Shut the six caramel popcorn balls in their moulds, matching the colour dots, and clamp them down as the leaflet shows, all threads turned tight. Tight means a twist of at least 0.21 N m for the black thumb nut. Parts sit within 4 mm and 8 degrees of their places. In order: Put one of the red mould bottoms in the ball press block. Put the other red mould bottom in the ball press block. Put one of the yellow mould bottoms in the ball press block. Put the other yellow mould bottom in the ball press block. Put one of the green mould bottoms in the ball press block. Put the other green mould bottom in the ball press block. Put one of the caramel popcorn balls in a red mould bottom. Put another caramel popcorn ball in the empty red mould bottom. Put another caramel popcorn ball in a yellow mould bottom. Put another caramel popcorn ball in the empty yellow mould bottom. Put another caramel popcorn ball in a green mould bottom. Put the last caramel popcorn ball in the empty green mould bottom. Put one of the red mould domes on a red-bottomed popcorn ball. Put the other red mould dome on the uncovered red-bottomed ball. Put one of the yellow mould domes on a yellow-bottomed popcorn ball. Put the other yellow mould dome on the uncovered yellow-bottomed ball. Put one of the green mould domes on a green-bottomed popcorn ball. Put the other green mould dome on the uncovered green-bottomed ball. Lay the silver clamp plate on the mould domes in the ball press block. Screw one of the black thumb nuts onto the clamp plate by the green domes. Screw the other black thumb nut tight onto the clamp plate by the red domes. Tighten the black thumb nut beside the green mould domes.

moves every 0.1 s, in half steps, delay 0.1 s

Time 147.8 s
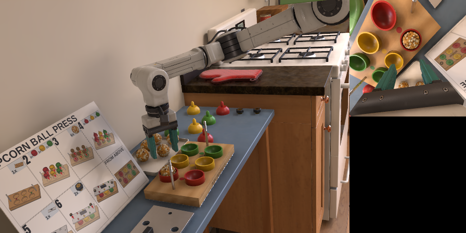C521 R474625512500600500411500454062e540560562

R490510584500460500500e524496524
R488510583502462500500e521498520
R489510581502464500500
R491508578502466500500
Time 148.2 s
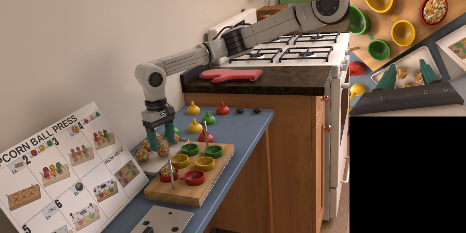C521 R472628530500600500428500431062e545558567

R495504556500478500500
R497502532
R498502514
hold
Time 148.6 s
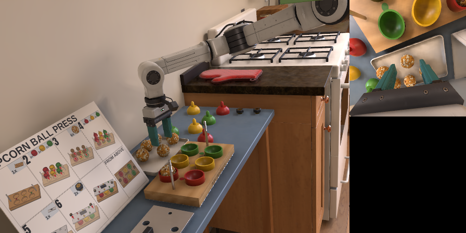C521 R471629542500600500440500420062e548557570

hold
hold
hold
R500514500500500500497
R498532498
